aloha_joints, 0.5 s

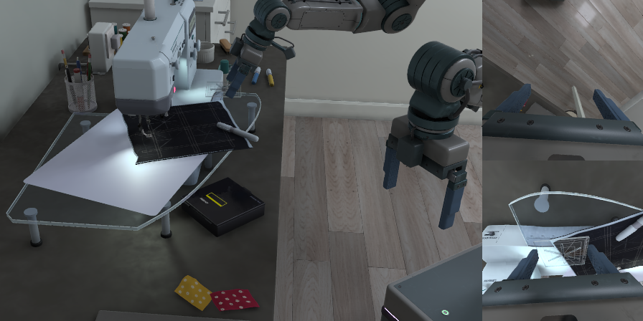R joints 16 24 83 11 -75 28, 634 -486 150, 39 -23 -89, 51 86 0, 87. L joints 45 0 65 0 -110 0, 725 239 269, 0 0 -100, 0 100 0, 110. Torso joints 883. Camera 1369 790 821, -44 -73 -52, -86 51 2
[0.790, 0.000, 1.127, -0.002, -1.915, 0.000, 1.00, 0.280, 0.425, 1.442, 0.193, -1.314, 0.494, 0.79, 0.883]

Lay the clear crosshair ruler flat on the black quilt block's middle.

[0.789, -0.001, 1.129, -0.002, -1.917, 0.000, 1.00, 0.603, 0.207, 0.990, -0.066, -1.184, 0.530, 0.61, 0.883]
